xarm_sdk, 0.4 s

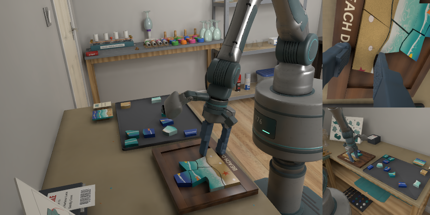R 541 216 42, 25 1 -97, 97 -6 25, 43. Base. Camera 856 878 515, -25 -88 -40, -95 30 -8
arm.set_servo_cartesian([540.8, 216.5, 41.9, 165.4, -1.1, 86.9])
arm.set_gripper_position(407)
base.move(0.0, 0.0, 0.0)

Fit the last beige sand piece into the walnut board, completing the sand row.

arm.set_servo_cartesian([540.9, 216.9, 47.9, 165.4, -1.1, 86.9])
arm.set_gripper_position(461)
